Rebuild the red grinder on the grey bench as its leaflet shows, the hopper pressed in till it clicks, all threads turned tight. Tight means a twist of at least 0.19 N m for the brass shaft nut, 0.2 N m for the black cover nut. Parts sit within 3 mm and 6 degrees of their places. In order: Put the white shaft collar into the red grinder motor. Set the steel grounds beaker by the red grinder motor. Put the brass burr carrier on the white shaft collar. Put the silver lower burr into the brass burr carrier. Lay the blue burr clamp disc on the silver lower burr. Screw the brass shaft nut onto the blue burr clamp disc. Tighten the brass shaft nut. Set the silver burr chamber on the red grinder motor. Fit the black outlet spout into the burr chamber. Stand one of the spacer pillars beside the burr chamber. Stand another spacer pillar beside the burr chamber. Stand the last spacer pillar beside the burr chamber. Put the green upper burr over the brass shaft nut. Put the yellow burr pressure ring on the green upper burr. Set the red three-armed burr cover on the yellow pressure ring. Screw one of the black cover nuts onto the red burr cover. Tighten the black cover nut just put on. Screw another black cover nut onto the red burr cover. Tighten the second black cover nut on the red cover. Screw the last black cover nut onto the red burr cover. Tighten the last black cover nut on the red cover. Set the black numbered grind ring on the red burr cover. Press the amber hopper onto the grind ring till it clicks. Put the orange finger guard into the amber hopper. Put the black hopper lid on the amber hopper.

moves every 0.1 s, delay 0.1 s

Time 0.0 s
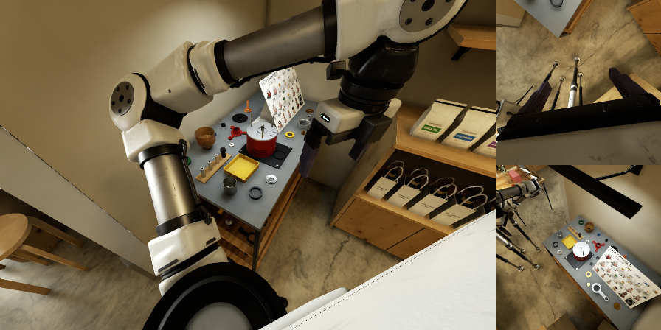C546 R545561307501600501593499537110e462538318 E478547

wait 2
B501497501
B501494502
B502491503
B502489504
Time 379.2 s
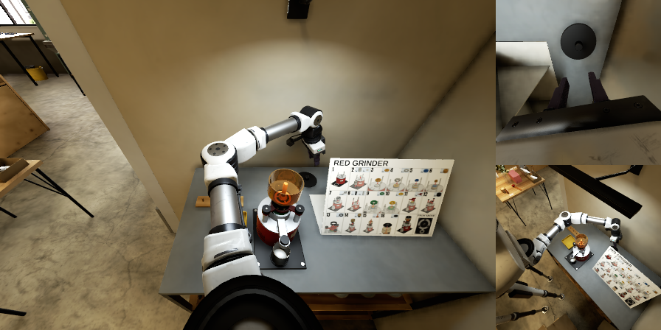C543 R580634394533594507477500597038e489580334 E504544

R503544504
R501535502
R500525501
R500513501
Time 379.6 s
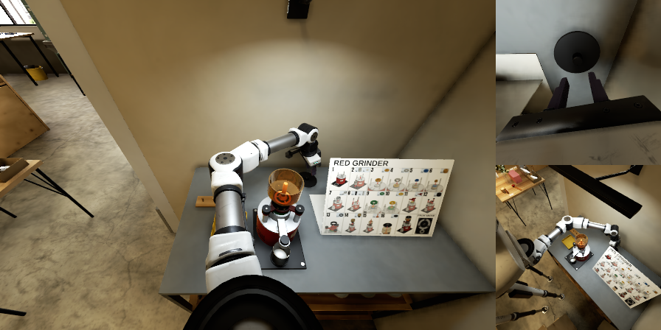C543 R581649395533594508477500597038e491588334 E504544

R500507500
R500503500
hold
hold
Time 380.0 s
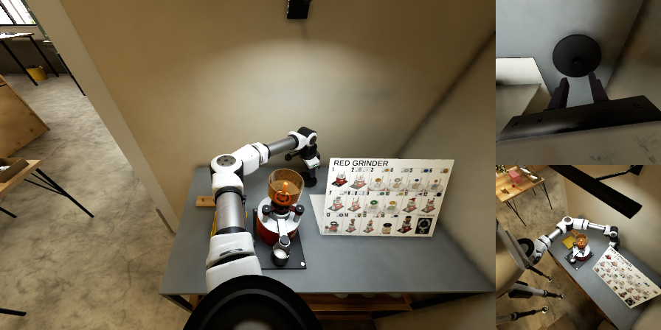C543 R581651395533594508477500597038e491589334 E504544

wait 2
R498504500
R497509501
R496517501500501500500
R497522501
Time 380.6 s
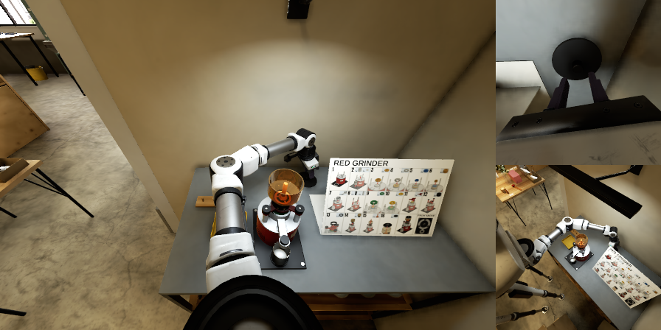C543 R580653395533594508477500597038e490590334 E504544

R498520500
R500513500
R500506500
R500502500
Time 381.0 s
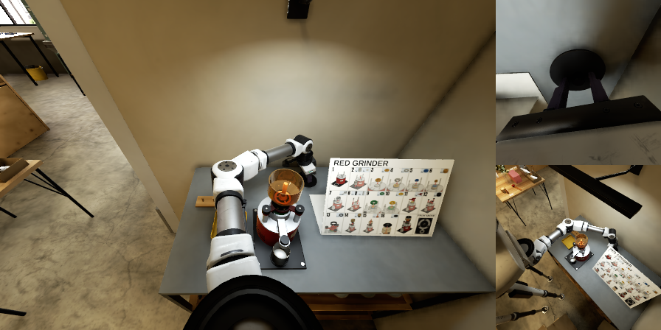C543 R579661395533594508478500597038e491594333 E504544

hold
hold
R500500500500500500462
hold
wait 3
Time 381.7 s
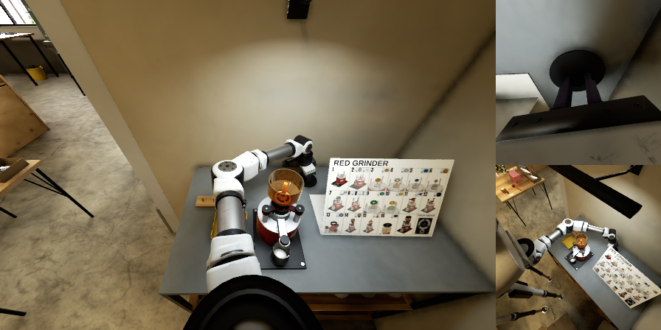C543 R579661395533594508478500597021e491594333 E504544

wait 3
R500494500
R500485500
R499470500
R499458499
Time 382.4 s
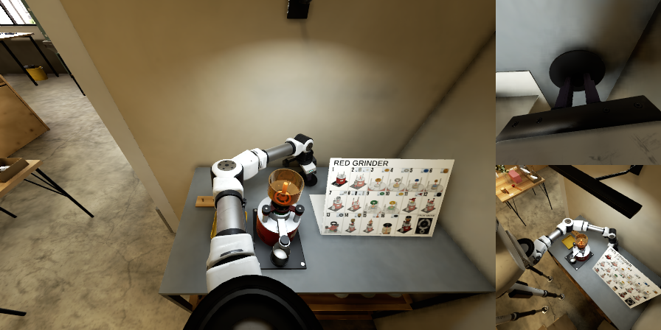C543 R579657395533594508478500597021e490591334 E504544

R498445498
R497438496e492473500
R495434493500499500500
R493435490
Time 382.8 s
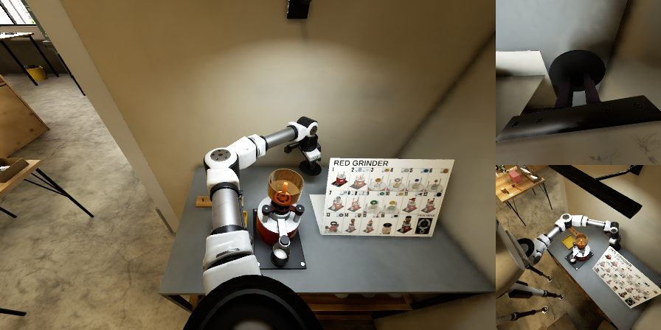C543 R578633394534594508478500597021e486579334 E504544

R491436486
R488437483
R484440478
R480444472
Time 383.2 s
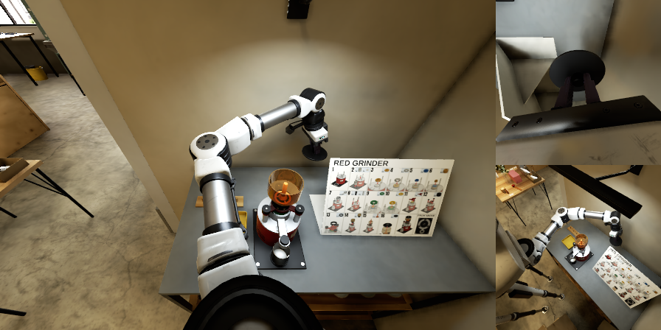C543 R574609389533594509477499597021e482569332 E504544

R475450466499499500500
R471456461
R468464456499499499500
R466472452
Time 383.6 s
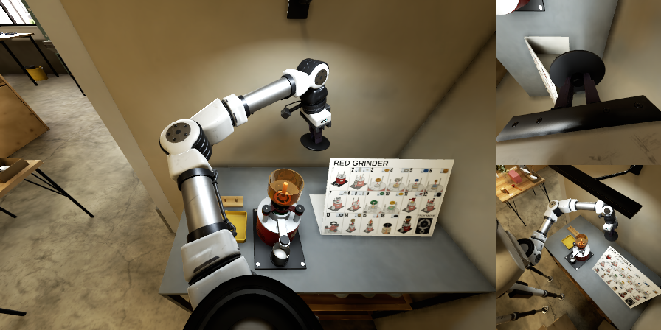C543 R562585372533594509476499597021e465556323 E504544

R464478450
R464482451499499500500
R465486452
R467491453
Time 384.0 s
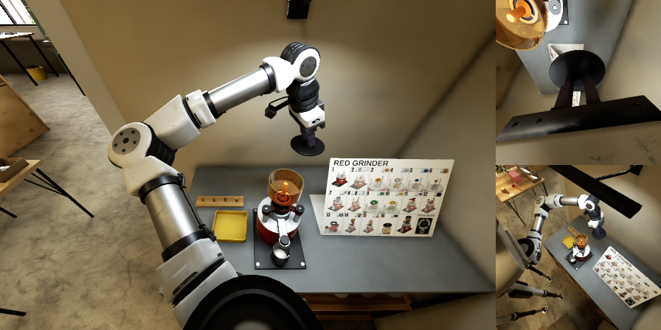C543 R547576352534594510474499597021e448553311 E504544

R471498459499500500500e471509474
R476506467
R482515475
R486522481499499500500
